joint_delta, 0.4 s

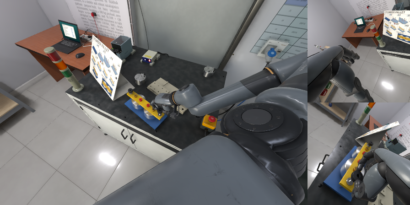R joints 56 104 -107 143 -3 -27 85, 391 -223 142, 2 2 -100, 91 41 3, 12, tips 17 26 108, 26 65 110, 6 44 63, -13 42 56. L joints -1 92 48 121 97 -98 32, 429 392 552, 0 0 -100, -100 0 0, 96, tips 17 13 122, 29 -106 123, 6 -107 125, -18 -107 121. Torso joints 810. Base. Head -28 54. Camera 114 -34 675, 51 -28 -81, -48 -88 0

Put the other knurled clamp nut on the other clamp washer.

R485488503483473505521488t500505498i499492496m500501500r500501500 B500500500
